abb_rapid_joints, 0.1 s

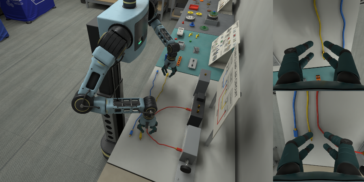R joints -29 36 -11 124 26 -85 17, 258 -260 79, -1 3 -100, 99 17 0, 26, tips 19 -21 131, 19 21 131, -19 21 131, -19 -21 131. L joints -22 54 -24 124 35 -75 33, 254 262 77, 0 -4 -100, -99 16 0, 25, tips 19 20 131, 19 -21 131, -19 -21 131, -19 21 131. Torso joints 921. Base. Camera 383 -790 949, -24 65 -72, 93 36 2
T_ROB_R: MoveAbsJ [-28.8,36.2,-11.0,123.8,26.3,-84.9,17.5], vmax, fine, tool0;
T_ROB_R: g_MoveTo 26.2;
T_ROB_R: Set_thumb [18.7,-21.2,131.1];
T_ROB_R: Set_index [18.6,21.3,131.0];
T_ROB_R: Set_middle [-18.6,21.1,131.1];
T_ROB_R: Set_ring [-18.6,-21.2,131.0];
T_ROB_L: MoveAbsJ [-22.4,54.4,-23.9,124.0,35.1,-74.9,32.7], vmax, fine, tool0;
T_ROB_L: g_MoveTo 25.2;
T_ROB_L: Set_thumb [18.9,20.4,130.8];
T_ROB_L: Set_index [18.6,-21.0,130.7];
T_ROB_L: Set_middle [-18.6,-21.1,131.1];
T_ROB_L: Set_ring [-18.6,21.0,130.8];
Set_torso [921.3];
Set_base [0.0,0.0,0.0];

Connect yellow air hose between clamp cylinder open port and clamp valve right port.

T_ROB_R: MoveAbsJ [-33.5,32.9,-10.2,124.7,22.0,-82.9,25.0], vmax, fine, tool0;
T_ROB_R: g_MoveTo 26.1;
T_ROB_R: Set_thumb [18.7,-21.0,131.1];
T_ROB_R: Set_index [18.6,21.2,130.7];
T_ROB_R: Set_middle [-18.6,21.3,130.7];
T_ROB_R: Set_ring [-18.6,-21.5,130.7];
T_ROB_L: MoveAbsJ [-31.9,58.9,-16.6,123.0,37.4,-67.9,38.8], vmax, fine, tool0;
T_ROB_L: g_MoveTo 25.6;
T_ROB_L: Set_index [18.6,-20.9,130.8];
T_ROB_L: Set_middle [-18.6,-21.5,130.8];
T_ROB_L: Set_ring [-18.6,21.3,130.9];
Set_base [-0.1,0.0,0.0];
